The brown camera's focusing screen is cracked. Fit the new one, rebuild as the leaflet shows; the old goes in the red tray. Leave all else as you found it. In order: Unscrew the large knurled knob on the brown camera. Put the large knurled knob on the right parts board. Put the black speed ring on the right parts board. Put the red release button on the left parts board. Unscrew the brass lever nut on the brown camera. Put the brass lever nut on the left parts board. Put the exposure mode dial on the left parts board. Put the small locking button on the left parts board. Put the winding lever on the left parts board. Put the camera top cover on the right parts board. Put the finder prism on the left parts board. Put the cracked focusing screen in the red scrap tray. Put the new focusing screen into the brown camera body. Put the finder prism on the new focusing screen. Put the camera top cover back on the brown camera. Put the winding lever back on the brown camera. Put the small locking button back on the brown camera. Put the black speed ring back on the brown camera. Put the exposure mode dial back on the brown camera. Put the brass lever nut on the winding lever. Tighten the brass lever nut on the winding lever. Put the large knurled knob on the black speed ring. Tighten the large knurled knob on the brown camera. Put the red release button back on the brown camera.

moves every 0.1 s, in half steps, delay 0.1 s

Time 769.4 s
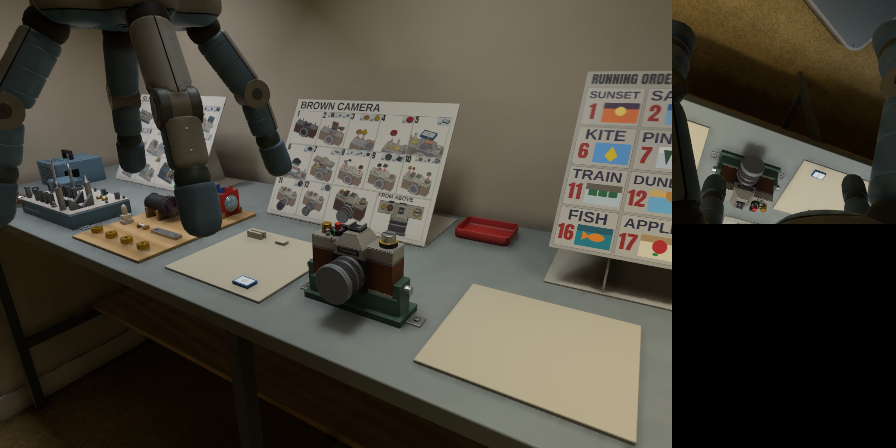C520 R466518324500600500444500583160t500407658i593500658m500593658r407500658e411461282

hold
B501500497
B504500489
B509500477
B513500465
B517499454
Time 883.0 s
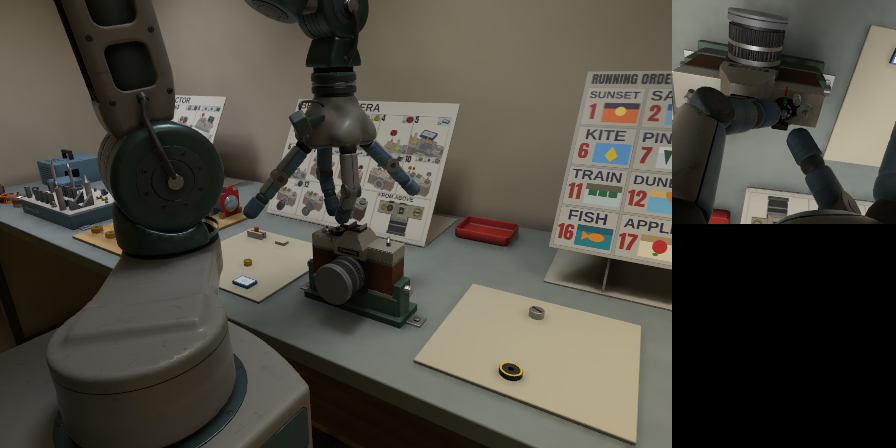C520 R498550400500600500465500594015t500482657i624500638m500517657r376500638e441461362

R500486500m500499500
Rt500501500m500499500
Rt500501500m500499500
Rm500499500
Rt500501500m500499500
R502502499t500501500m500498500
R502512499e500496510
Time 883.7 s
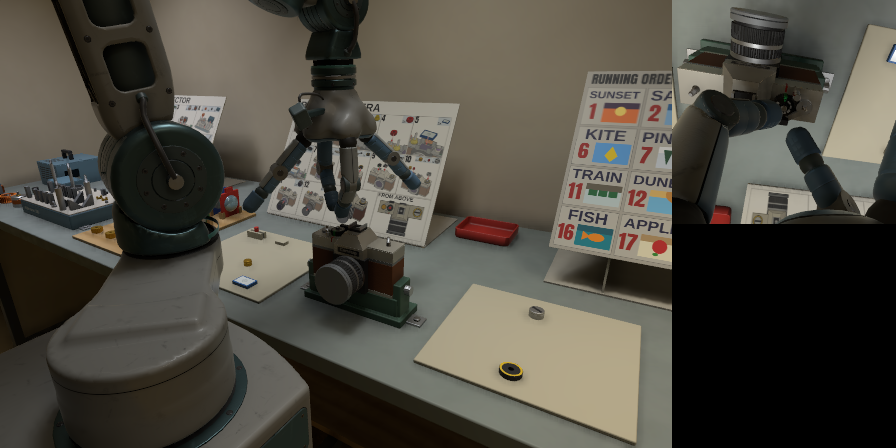C520 R498548400500600500465500594012t500485657i624500638m500516657r376500638e440461361

R500522500m500499500
R497524500
R500522500
R500516500
R500508500
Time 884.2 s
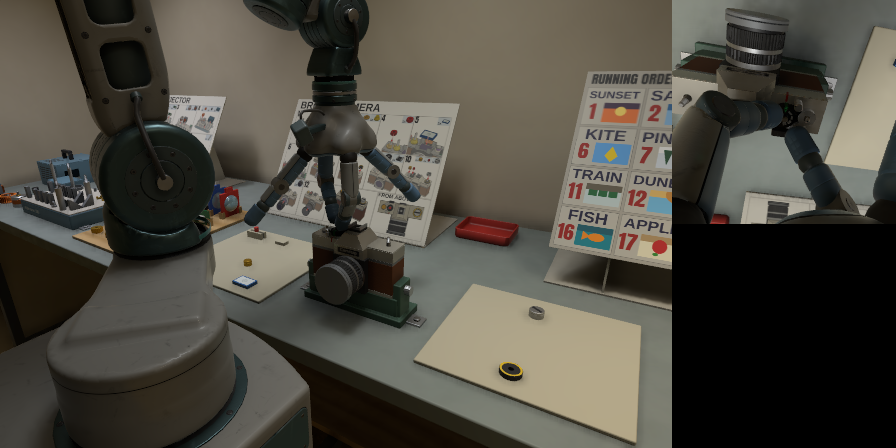C520 R498553399500600500465500594010t500485657i624500638m500514657r376500638e441461363

hold
hold
Rt500505500m500495500
hold
Rt500505500m500495500
Rt500505500m500495500
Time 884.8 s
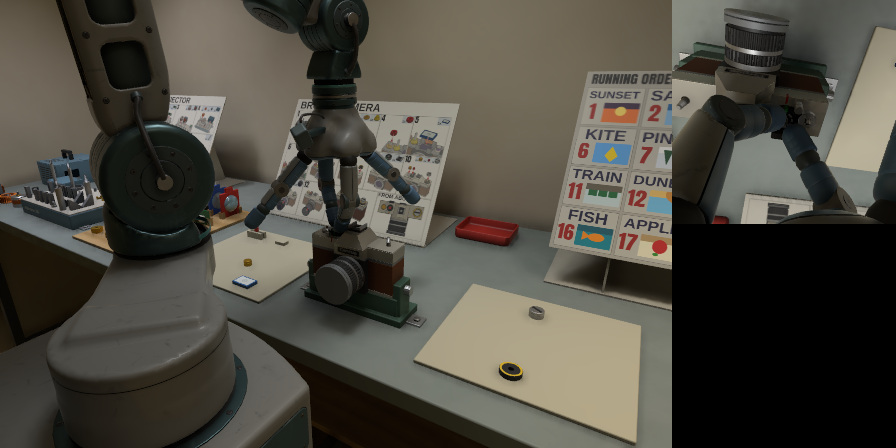C520 R498554399500600500465500594002t500489658i624500638m500511658r376500638e441461363

Rt500502499m500498499r500500501
Rt500506496i498500502m500490494r504500503
Rt500511492i495500505m500483488r507500506
Rt500514491i493500506m500479486
Ri493500506r507500505
Ri493500506r507500505
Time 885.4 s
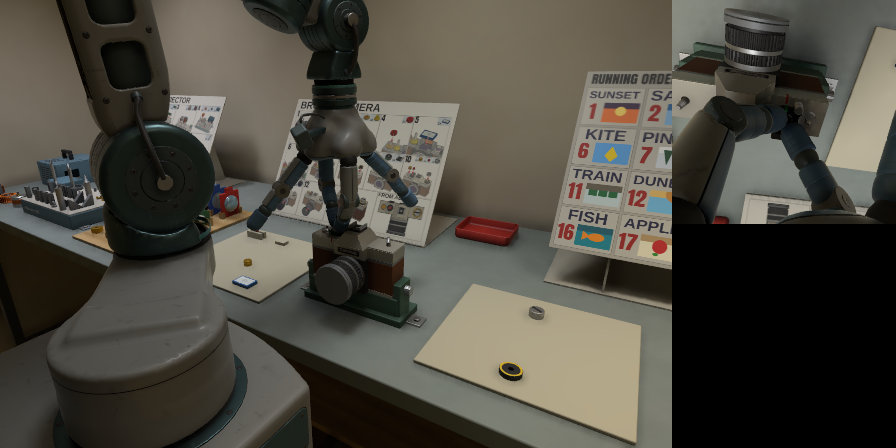C520 R498554399500600500465500594001t500490657i620500642m500510657r381500642e441461363

Rt500520487i493500505m500471479r507500505
R500496500t500523484i494500504m500466474r507500505
Rt500524484i495500503m500466473r507500505
Ri493500504r507500504
Ri493500504r507500504
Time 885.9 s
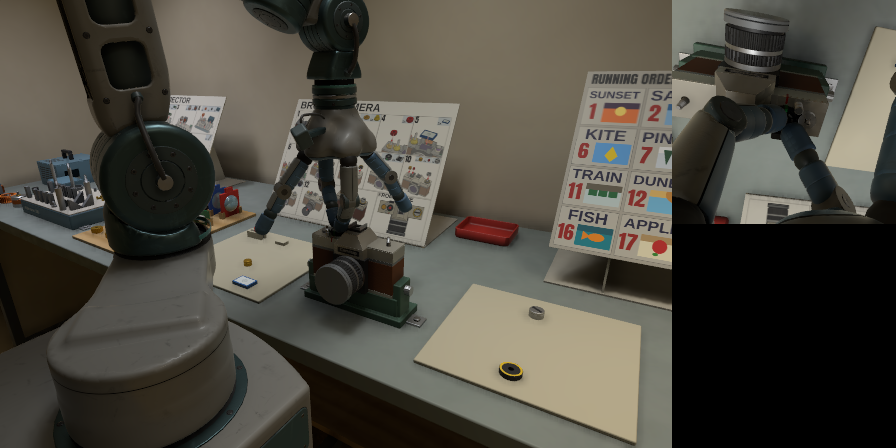C520 R498554399500600500465500594001t500490657i610500649m500510657r391500649e441461363

Ri493500504r508500504
Ri493500504
Ri494500503r506500503
hold
hold
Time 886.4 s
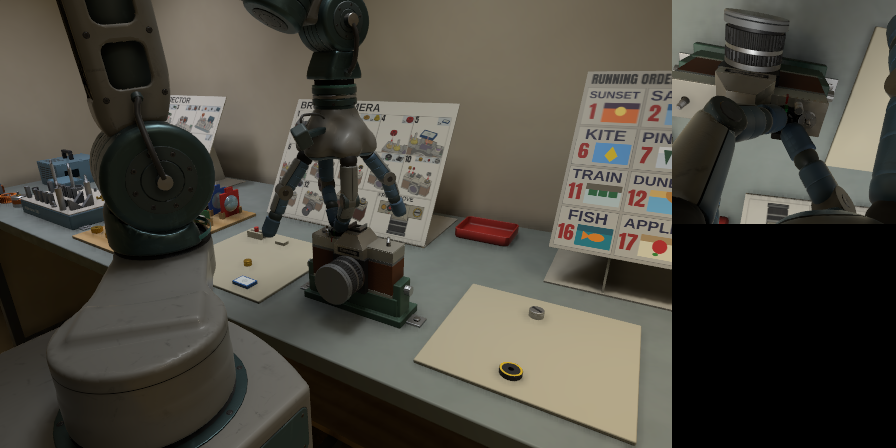C520 R498554399500600500465500594001t500490657i601500654m500510657r400500654e441461363

R500494500i498500501
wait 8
R500492500
hold
hold
hold
R500490500
hold
R500492500
R500500500
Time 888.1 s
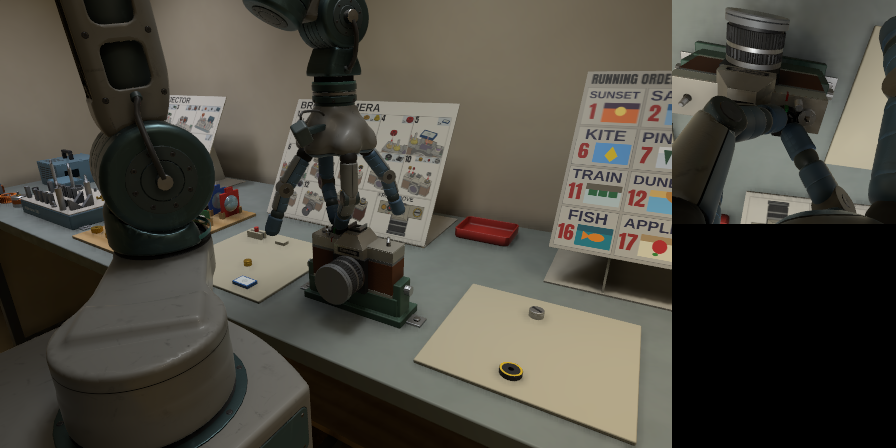C520 R498553399500600500465500594001t500490657i597500656m500510657r403500656e441461363

R500500500
hold
R500498500
hold
hold
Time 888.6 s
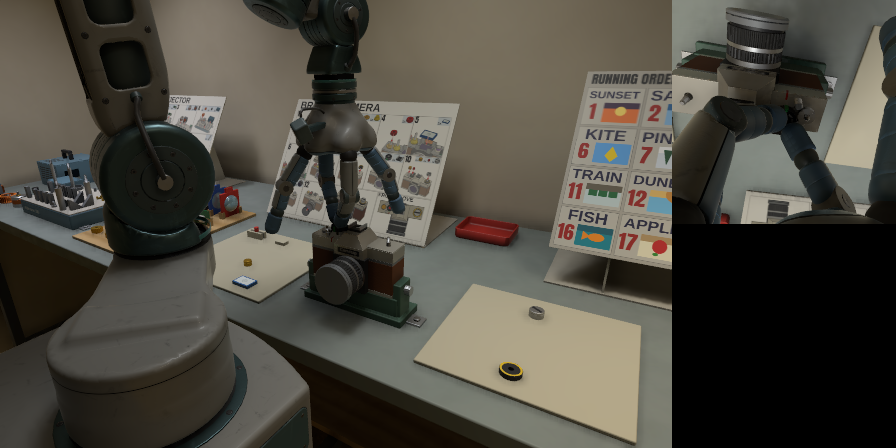C520 R498552400500600500465500594001t500490657i597500656m500510657r403500656e441461363

hold
R500498500
hold
R500498500
R500498500
R500496500
R502492499
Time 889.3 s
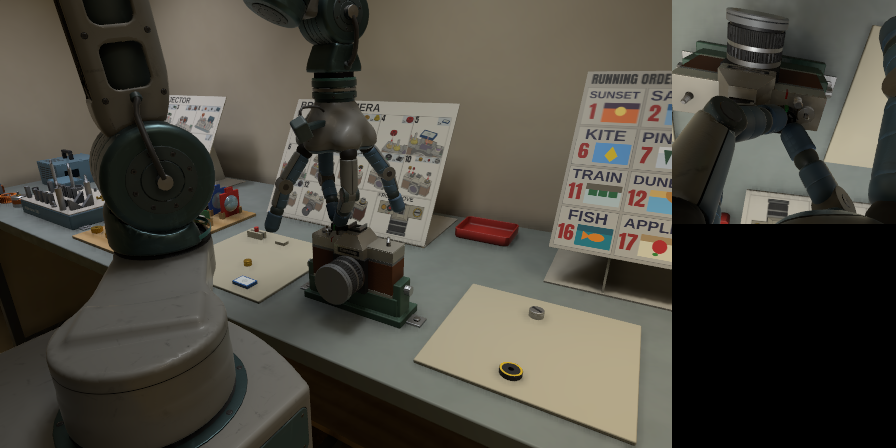C520 R498551400500600500465500594001t500490657i597500656m500510657r403500656e441461363

R502490499
R500492500
hold
R500498500
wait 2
R497488502t500522485m500468475
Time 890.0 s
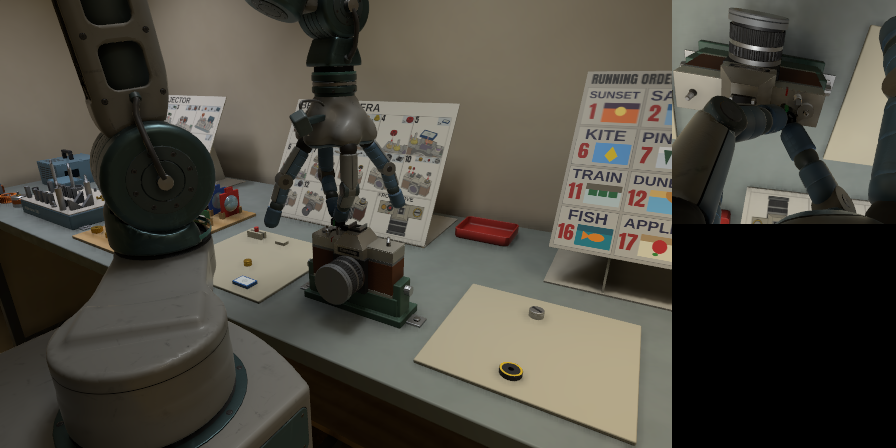C520 R498550399500600500465500594001t500490657i597500656m500510657r403500656e440461363

R490478510t500519488m500471480
R474480531500502500500t500517489m500474482
R456490555500506500500t500516490m500476484
R440504575498510501500t500515491m500478485
R429516584501512502500t500514492m500479486
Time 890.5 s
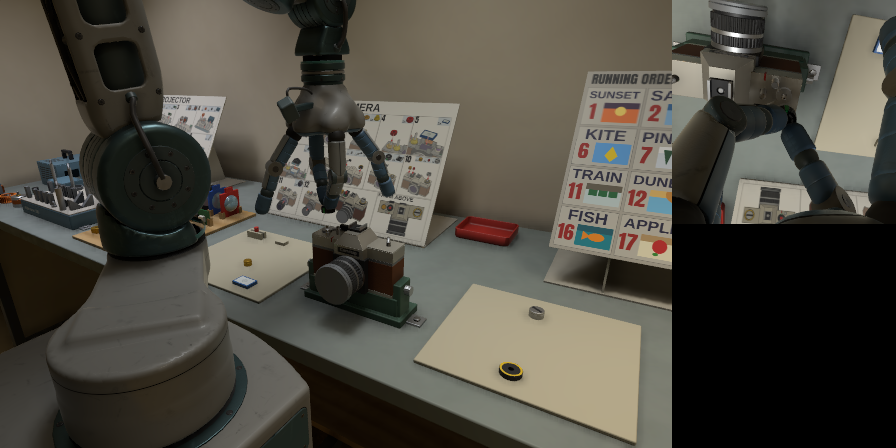C520 R493546406501600500467500595001t500490657i597500656m500510658r403500656e439461362

R427524588501512502500t500513493m500479487
R430528583501510502500m500480488
R439534574501510502500
R447540565503510500500t500512493m500481488
R455548556503508500500
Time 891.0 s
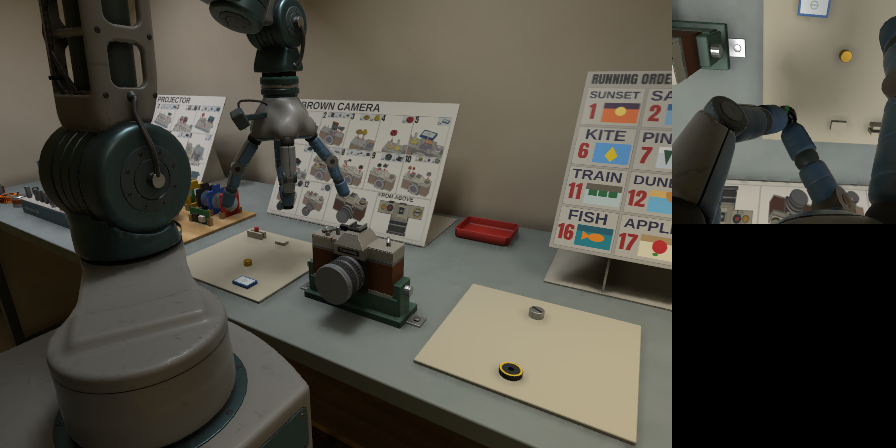C520 R475552427500600499477501597001t500490657i597500656m500510658r403500656e442461370

R463556547503506500500
R473566534
R480572523
R490572513
R497566505
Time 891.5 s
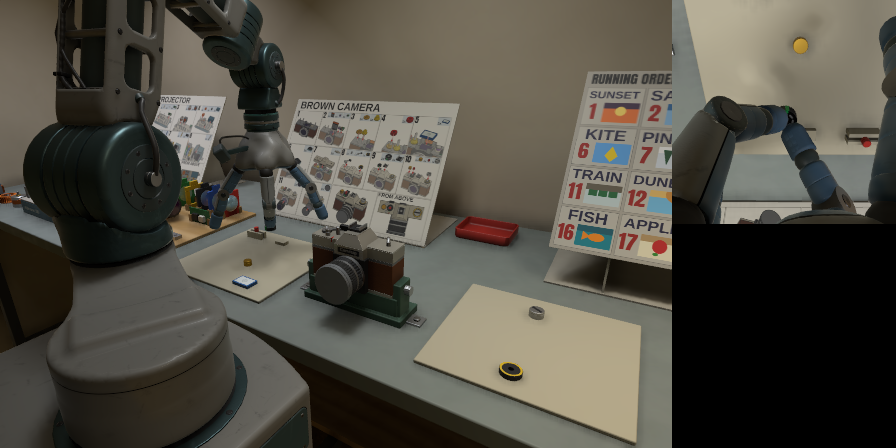C520 R466566438500600499482501598001t500491657i597500656m500511658r403500656e444464382

R500548500e504514525
R502530499e500512516
R502516499
R502508499t500511494m500482489
Rt500507496i507500496m500487492r493500497
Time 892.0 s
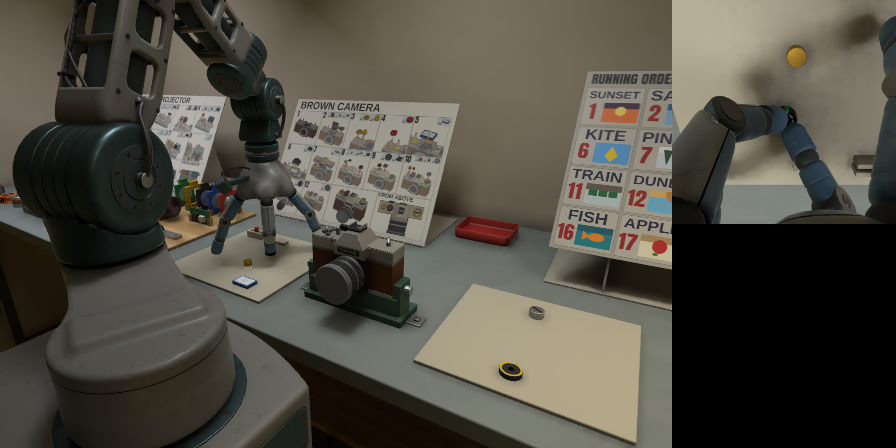C520 R465579439500600500482500598001t500491657i597500656m500511658r403500656e446467388

R500500500t500498499i515500491m500499497r482500490
Rt500492500i519500488m500506499r480500487
Rt500491501i519500487m500508501r484500489
Ri514500489r488500491
Rt500498501m500504501r492500493
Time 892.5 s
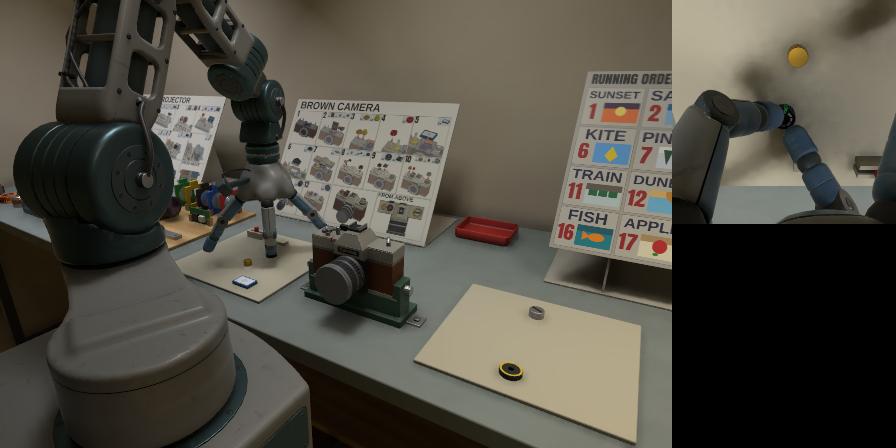C520 R465580439500600500482500598011t500484657i615500645m500514657r384500645e446467388

Ri505500496
hold
hold
R500488500
R500474500
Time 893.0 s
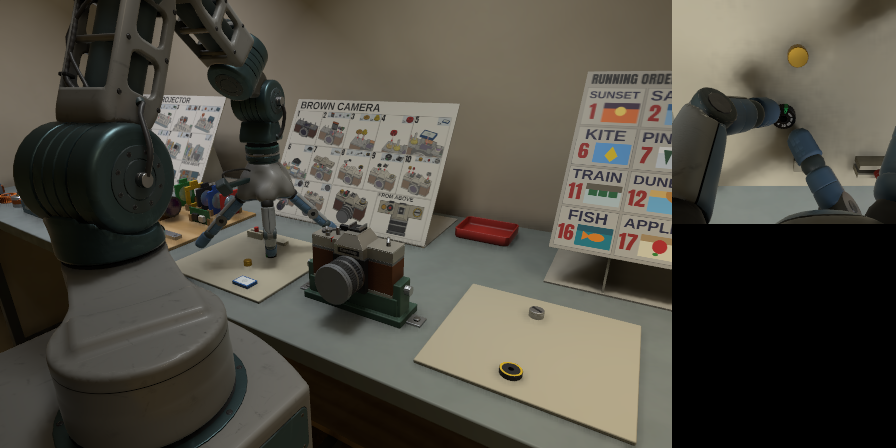C520 R465580439500600500482500598017t500482658i625500638m500518658r376500638e446467388

R500458500
R500450500
R500456500
R502472499
R502488499
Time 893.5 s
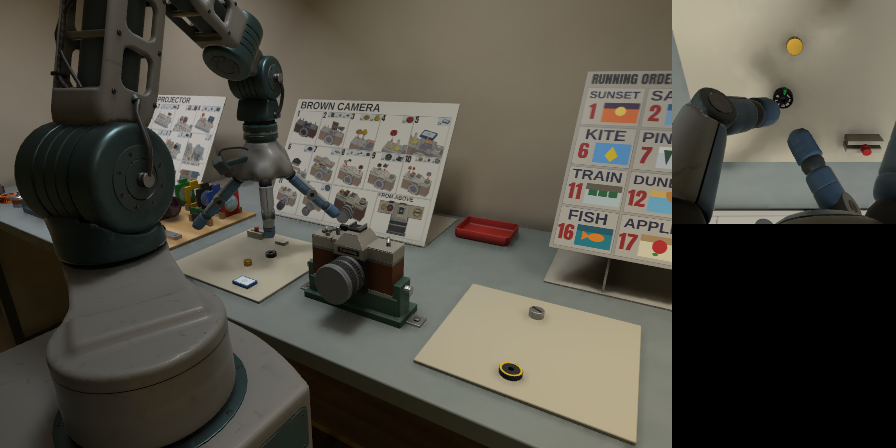C520 R465570439500600501482499598017t500482658i625500638m500518658r376500638e444464383

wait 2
Rt500499500
R500500500t500489504m500511504
Rt500465507m500535507
Rt500442504m500560504
Rt500439496m500564497
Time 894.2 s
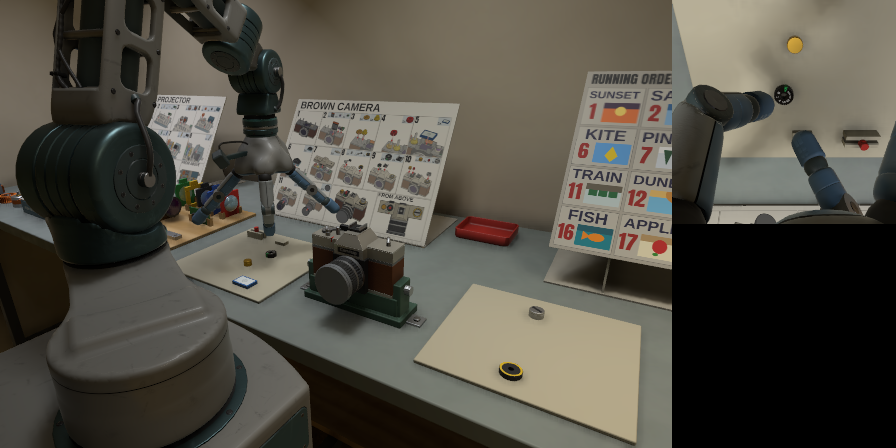C520 R465568439500600500482500598040t500469662i625500638m500528661r376500638e443464382

Rt500457492m500546493
hold
hold
hold
R500494500t500506500m500496499
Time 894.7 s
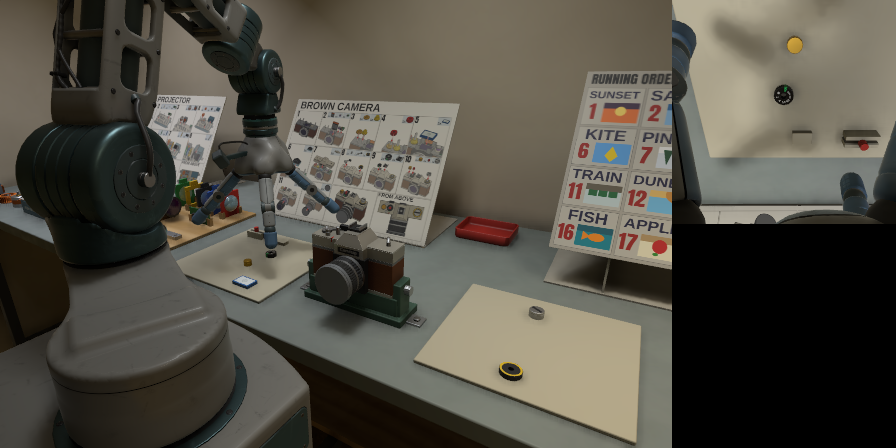C520 R465568439500600500482500598160t500407658i625500638m500591658r376500638e443464382

R500486500t500513500m500489499
R502472499t500512500m500489500
R503460498t500511500m500489500
R507450492t500512500m500488500
R509448488500498500500t500512500m500489500
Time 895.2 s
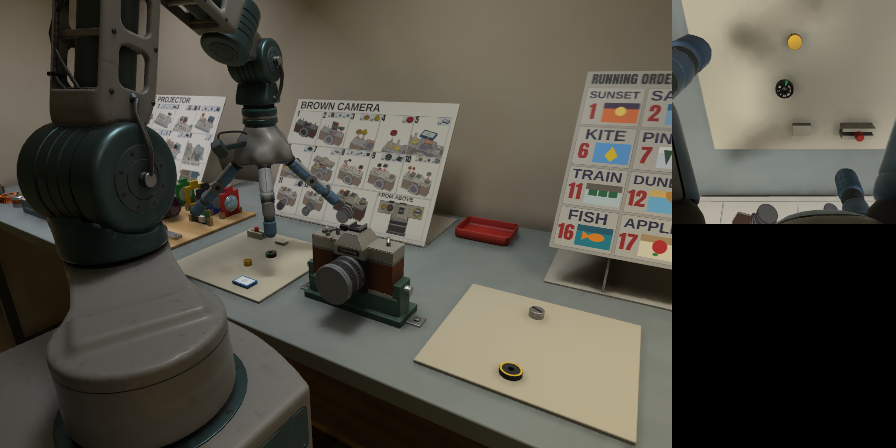C520 R466563439500600500482500598141t500420658i625500638m500581658r376500638e443463380

R512450483498494501500t500511500m500489500
R514454479498492501500t500512500m500489500
R519462475499490498500t500512500m500489500
R522468470499488498500t500512500m500489500
R524472466498486501500t500512500m500489500
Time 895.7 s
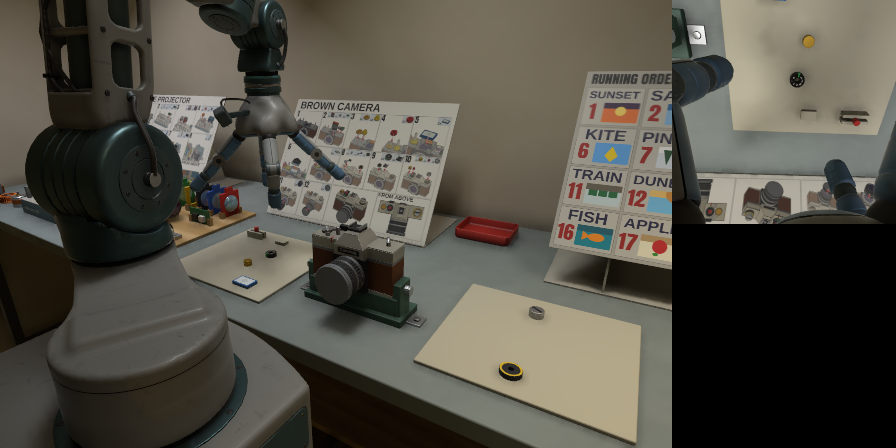C520 R469550434500600500477500597106t500439658i625500638m500565658r376500638e441461372

R527476463498486501500t500512499m500488500
R531482458500488500500t500512490m500488500
R533488454500486500500t500512480m500488493
R538492447499484498500t500513473m500487483
R541496442499482498500t500511479m500488476
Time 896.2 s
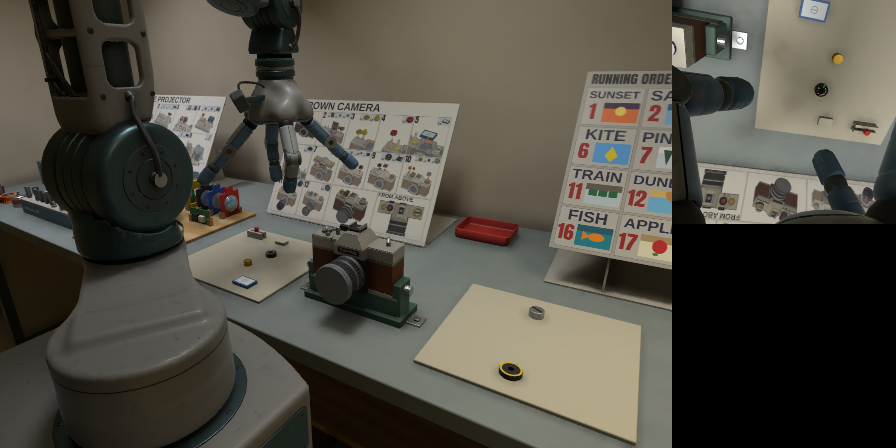C520 R476545424500600501464499593069t500459648i625500638m500548657r376500638e440460364

R543500438499482498500t500510489m500488476
R545504437498482501500t500510497m500489484
R544510440498482501500t500512499m500490491
R541514445499484498500t500512500m500491497e493504501
R533518454499488498500t500505500m500487499
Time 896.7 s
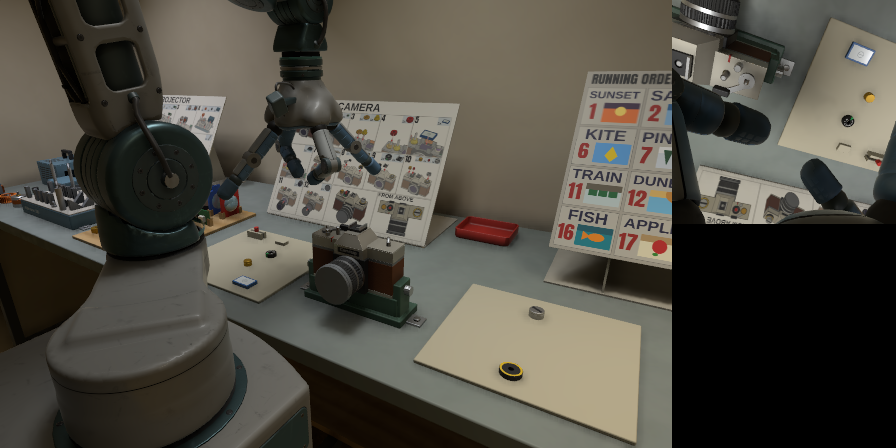C520 R487545408499600501449499586033t500477628i625500638m500529629r376500638e438461359

R526520462499490498500t500500499m500496499
R520524474t500504496i498500502m500493495r502500501
R515524483499498498500t500502500i499500500m500495500r500500499
R505518491t500505497i498500502m500492495r502500502
R502512496t500508493i495500504m500486488r504500504
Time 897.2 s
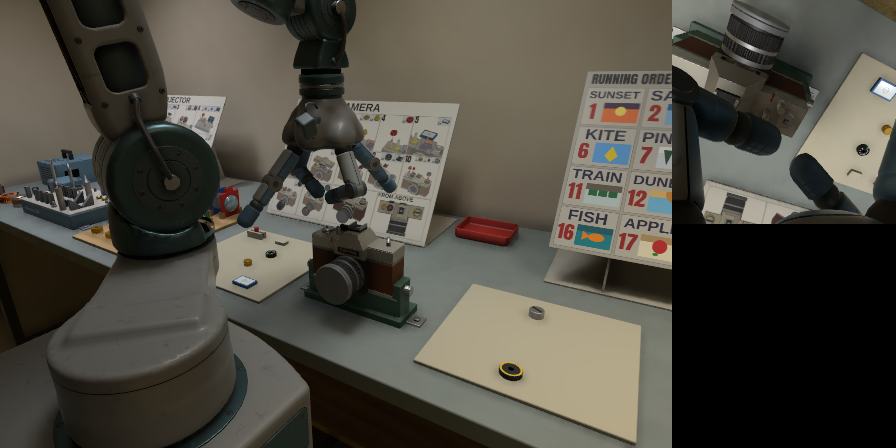C520 R494551399500600500442500582014t500485626i623500639m500518625r377500639e438462360

R500506500t500501500i501500500m500498500r499500500
Rt500497504i502500498m500503505
Rr497500497
R500500500
hold
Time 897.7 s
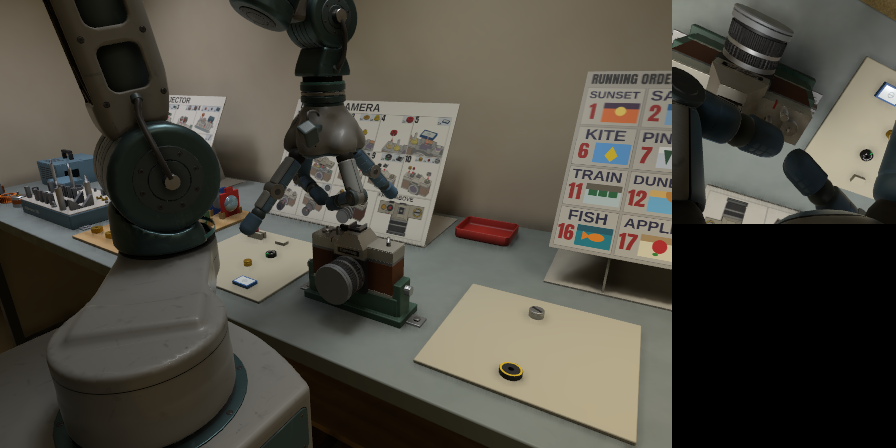C520 R494553398500600500442500582009t500486627i624500638m500514626r377500639e438462360

R500504500
R500512500
R500524500
R500532500
R500532500
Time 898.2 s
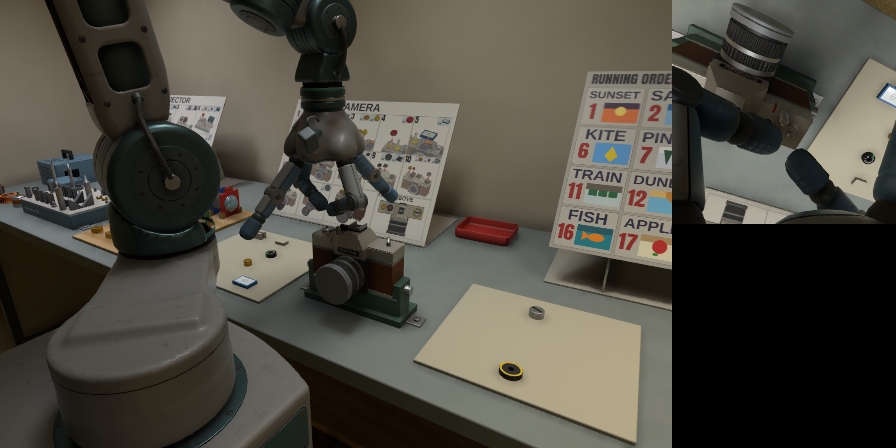C520 R494554399500600500442500582011t500485627i624500638m500515627r376500638e439461361

R500524500e507496515
R499514498
R499508498
hold
hold
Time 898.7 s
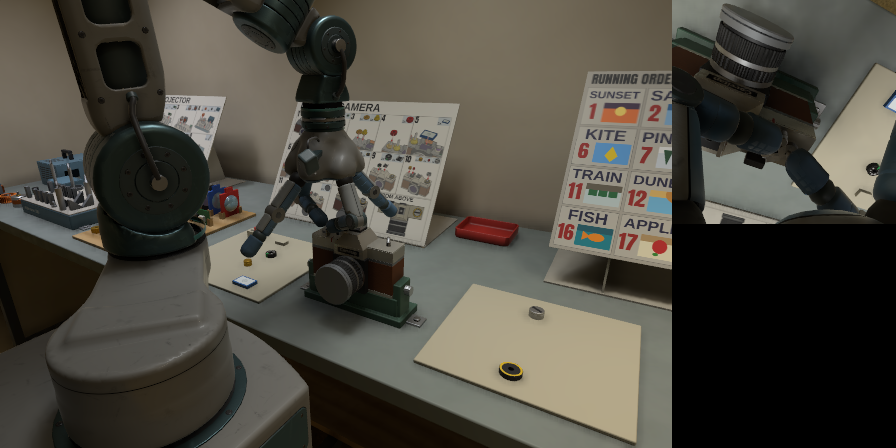C520 R494561398500600500443500582011t500485627i624500638m500515627r376500638e441461364

R500500500
Rt500505500m500495500
hold
Rt500505500
Rt500505500m500495500
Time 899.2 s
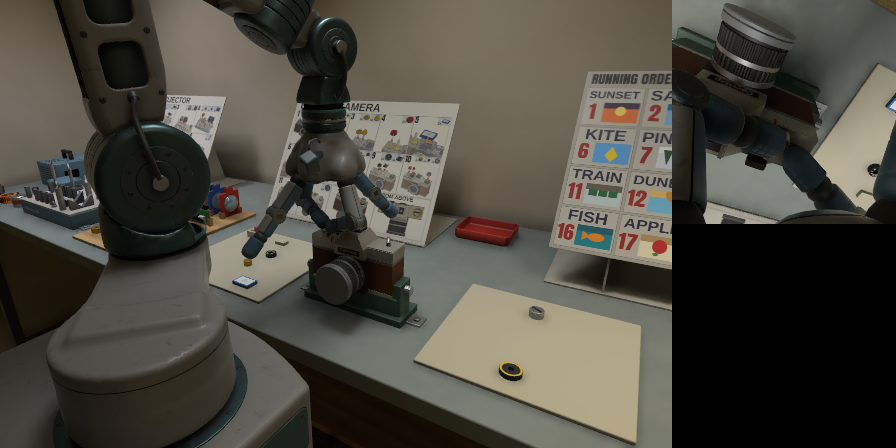C520 R494561398500600500443500582003t500489627i624500638m500511627r376500638e441461364

Rt500505500m500495500
Rt500500499m500500501
R498502501t500501497i499500501m500498497r501500501
Rt500504495i496500504m500494493r504500503
Rt500506494i493500506m500491491r507500506
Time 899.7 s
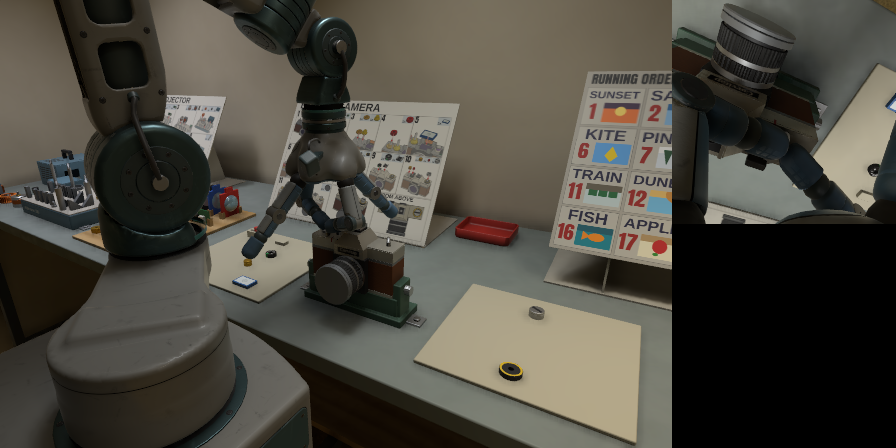C520 R494561398500600500443500582000t500491627i624500638m500509627r376500639e441461364

Ri493500506r507500506
Rt500507494i493500506r507500505
Ri493500505r507500505
Ri493500505r507500505
R500498500i493500505r507500505
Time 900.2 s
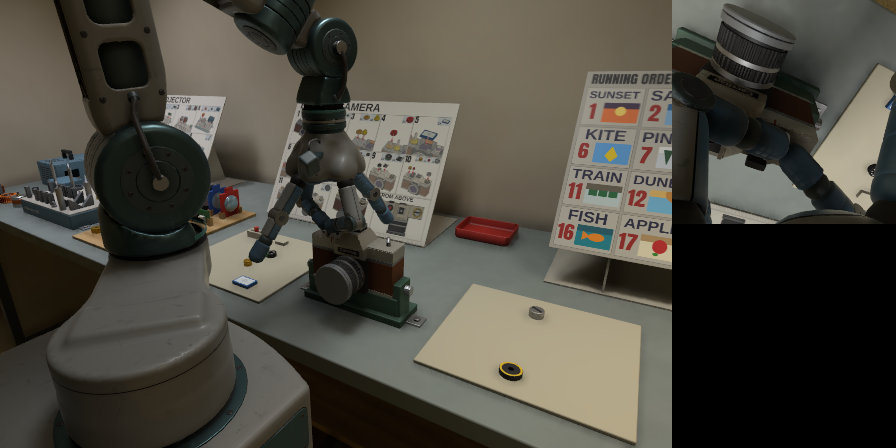C520 R494561398500600500443500582000t500491627i614500647m500509627r387500647e441461364

Ri493500505r507500505
Ri494500504r507500504
Ri498500501r506500503
hold
R500496500i500500499r505500502
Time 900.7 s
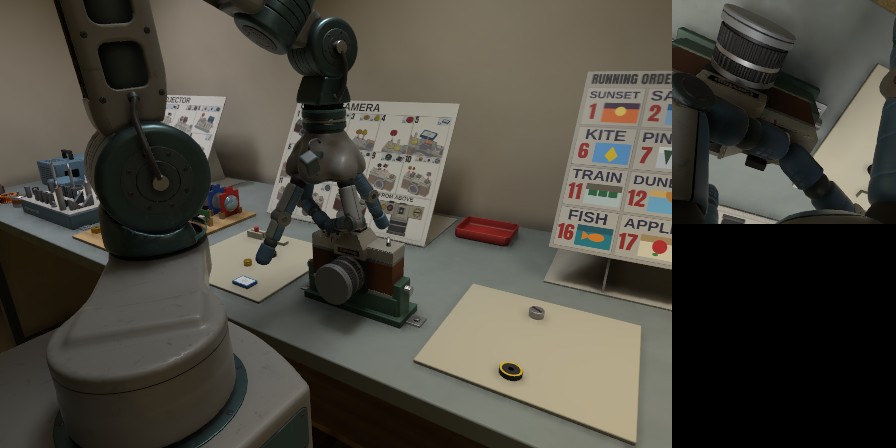C520 R494561398500600500443500582000t500491627i606500652m500509628r397500653e441461364

Ri497500501r505500503
Ri495500502m500490490
R500498500i493500504
hold
R500498500
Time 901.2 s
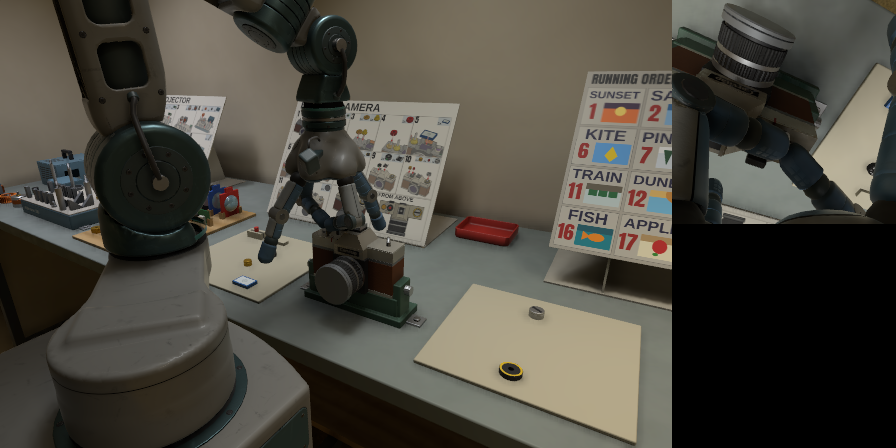C520 R494560398500600500443500582000t500491627i601500654m500509628r402500656e441461363

R500498500i497500501r499500499
R500498500
R500496500
R500496500r501500500
R500494500
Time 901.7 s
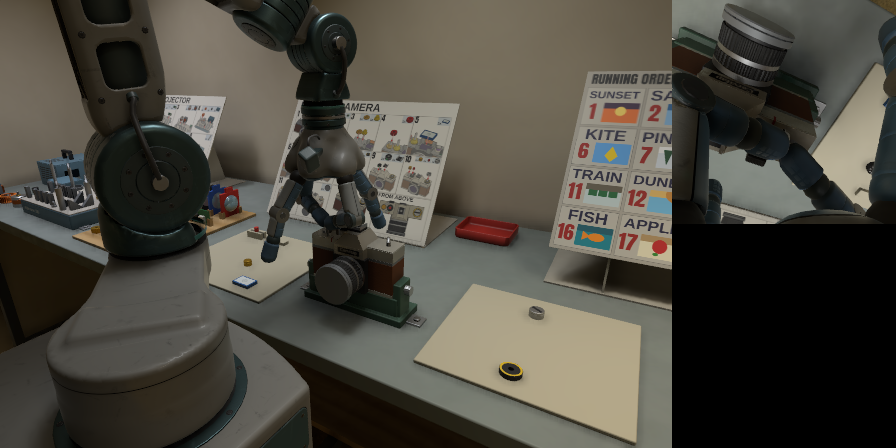C520 R494560398500600500443500582000t500491627i597500656m500509628r401500655e441461363

R500492500
R500490500
R500490500
R500492500
hold
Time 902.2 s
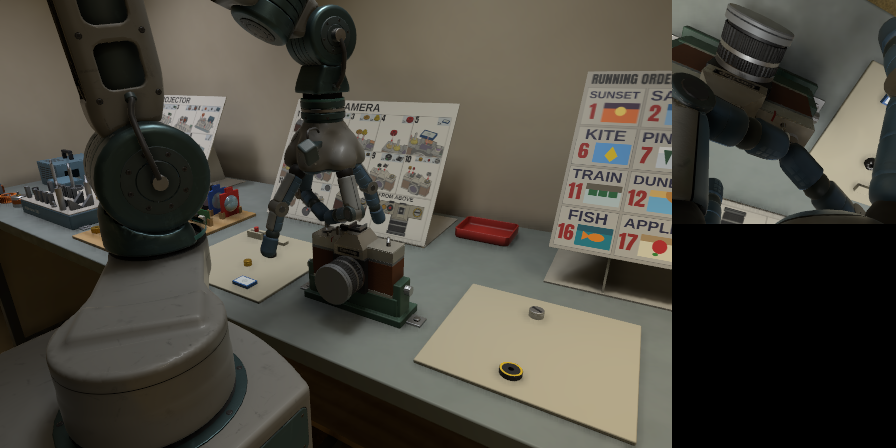C520 R494558399500600500443500582000t500491627i597500656m500509628r403500656e440461363

hold
hold
R500486500t500505496m500493493
R497472502t500504497m500494495
R487464510500504500500t500503497m500496496
R474468518498506501500t500503498i501500500m500497497
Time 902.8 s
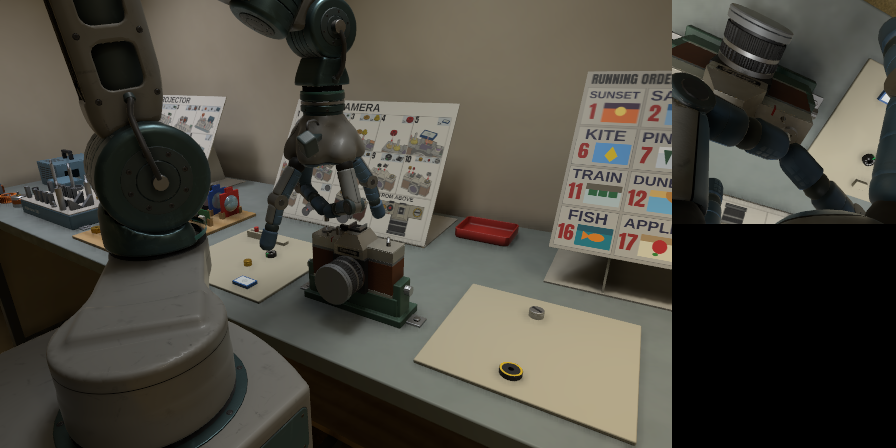C520 R494555399500600500443500582000t500491628i597500656m500509628r403500656e438461362

R459490529498508501500t500502498i504500498r496500498
R448518538500510500500t500502499i507500496m500498498r493500497
R441542544501514502500t500501499i510500495r490500495
R438556544501514502500i511500494r490500494
R446566538501514502500i510500494m500499498r490500494
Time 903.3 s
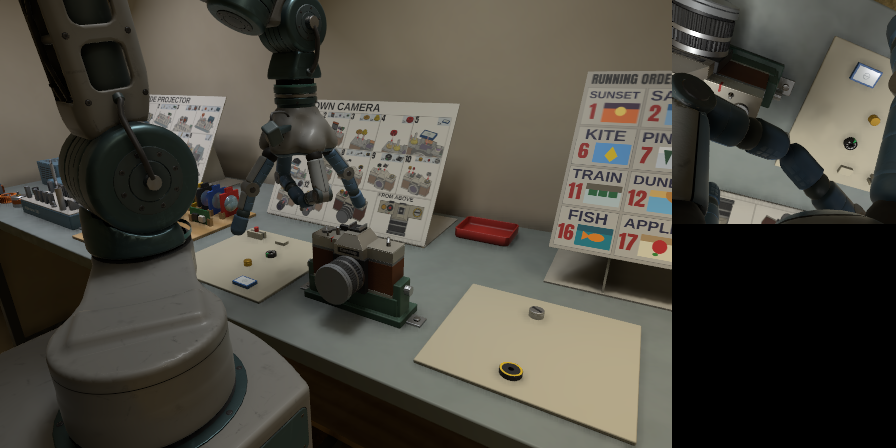C520 R483555407500600499450501587000t500491628i603500653m500510628r397500653e436461360

R454574532502512499500i508500495m500499499r492500494
R466580524502508499500i507500495r493500495e517504548
R476582519i505500496r495500496e518510555
R487580510i504500497r496500497e524514553
R495574504r497500498e524518547
